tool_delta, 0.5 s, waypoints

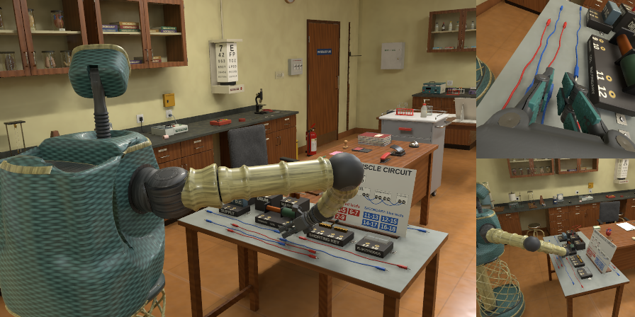R 182 768 1727, -62 58 52, 64 0 77, 18. Base. Camera 817, -1 24 97, 100 4 0

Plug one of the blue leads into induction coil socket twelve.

R487496516499500501500 B500500500
